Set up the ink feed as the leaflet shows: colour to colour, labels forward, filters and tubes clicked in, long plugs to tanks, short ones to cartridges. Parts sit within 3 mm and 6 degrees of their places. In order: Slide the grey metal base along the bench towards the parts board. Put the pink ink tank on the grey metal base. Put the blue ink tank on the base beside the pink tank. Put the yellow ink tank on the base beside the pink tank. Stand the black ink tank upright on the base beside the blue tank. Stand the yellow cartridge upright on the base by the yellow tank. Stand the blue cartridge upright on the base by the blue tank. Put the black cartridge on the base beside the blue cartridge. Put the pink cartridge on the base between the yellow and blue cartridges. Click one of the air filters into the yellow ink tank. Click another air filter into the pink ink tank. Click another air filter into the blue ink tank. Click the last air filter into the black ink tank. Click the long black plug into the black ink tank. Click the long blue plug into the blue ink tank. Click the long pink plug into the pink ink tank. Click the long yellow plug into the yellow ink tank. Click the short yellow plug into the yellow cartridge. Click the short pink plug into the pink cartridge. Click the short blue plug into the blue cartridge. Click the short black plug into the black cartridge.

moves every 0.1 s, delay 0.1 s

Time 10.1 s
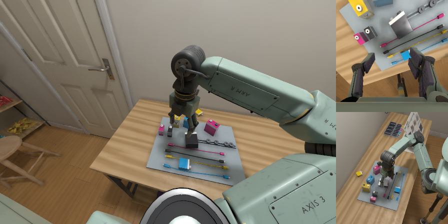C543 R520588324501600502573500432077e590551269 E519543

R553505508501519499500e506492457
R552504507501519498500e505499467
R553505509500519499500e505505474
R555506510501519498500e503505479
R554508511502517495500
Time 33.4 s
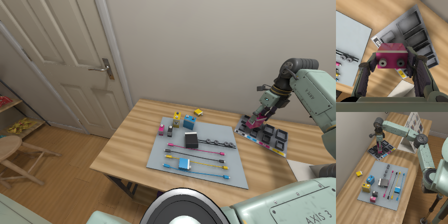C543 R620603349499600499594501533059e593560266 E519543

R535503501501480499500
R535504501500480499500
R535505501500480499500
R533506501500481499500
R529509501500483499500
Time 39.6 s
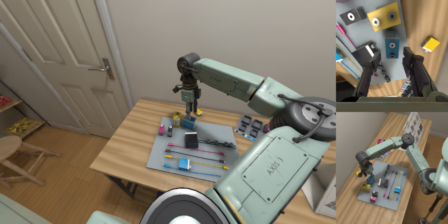C543 R532602358516598492548500588051e579549293 E519543

R500506501
R499513501
R499520500
R500523500
R500521500
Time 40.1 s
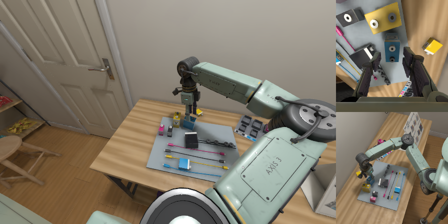C543 R532608358516598492548500588051e580553293 E519543

R500516500
R500509500
R500505500
hold
hold
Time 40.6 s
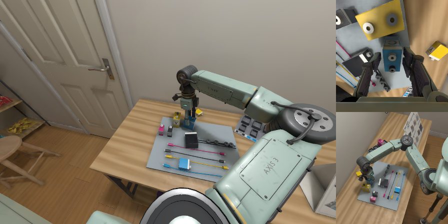C543 R532614358516598492548500588051e580555294 E519543

R500500500500499500477
hold
R500500500500500500500
hold
hold
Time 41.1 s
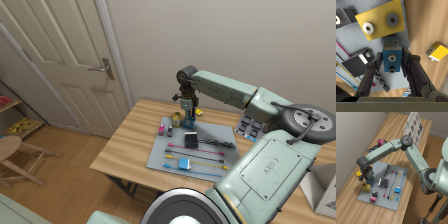C543 R532614358516598492548500588036e580555294 E519543

hold
hold
hold
hold
hold
R502486500500499500500
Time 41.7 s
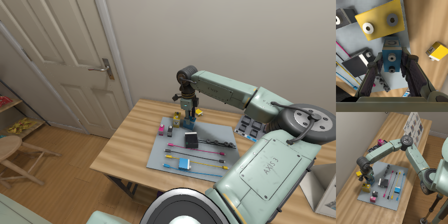C543 R532614358516598492548500588035e580555294 E519543

R506473500500498500500
R515471500500495500500
R526478500500490500500
R537487501500486500500
R546492501500483500500
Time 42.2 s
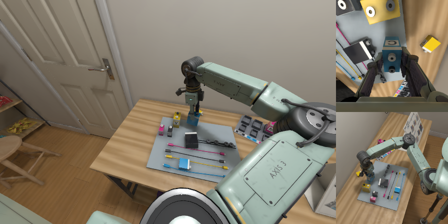C543 R540603358516599494538500593035e583551287 E519543

R550495501500482499500
R550495501500481499500
R549495501500481499500
R549496500500481500500
R550498500500481500500
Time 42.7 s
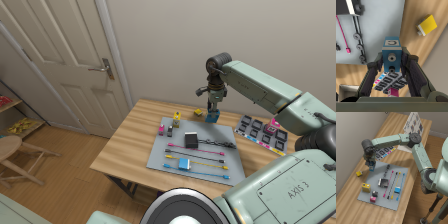C543 R565601358518598499505500600035e589555275 E519543

R551498501500481499500
R549499501500481499500
R550499501500481499500
R551501501501481500500
R550501501501481500500
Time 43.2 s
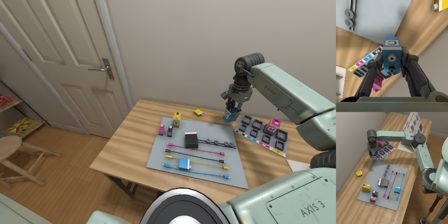C543 R592600359517599505471500596035e593559267 E519543

R550502501501480499500
R549502501500480499500
R549503501500481499500
R549504501500481499500
R545506501501483499500
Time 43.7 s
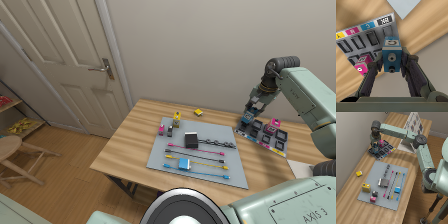C543 R618602359513599510440500580035e594563267 E519543

R539509501501485499500
R529514501500489499500
R517516501500493499500
R507511501500496499500
hold
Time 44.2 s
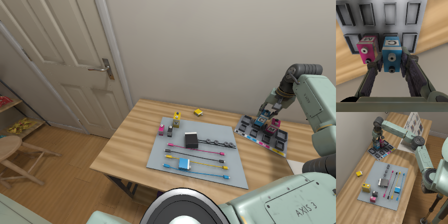C543 R634608359511598513425500566035e594567269 E519543

hold
hold
hold
hold
R500502500
R500504499
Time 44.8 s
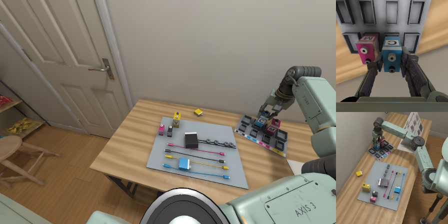C543 R634609359512598513424500565035e594567269 E519543

R500508499
R500509499
R500511500
R500510500
R500508500
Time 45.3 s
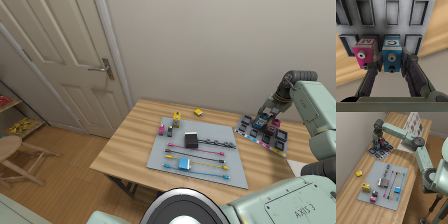C543 R634614359512598513424500565035e595569268 E519543

R500504500
R500502500
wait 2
R500501500500500500510
R500501500500500500509
hold
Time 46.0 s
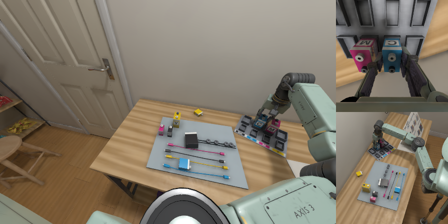C543 R634615359512598513424500565037e595570268 E519543

hold
R500496500
R500490500
R500482501
R500476501
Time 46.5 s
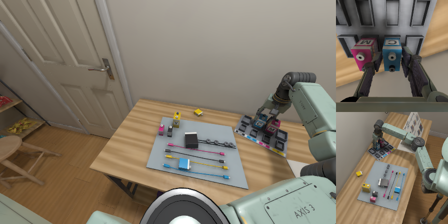C543 R634612359512598513424500565045e594568268 E519543

R500476500
R500481499
R499489500
R500495500
hold
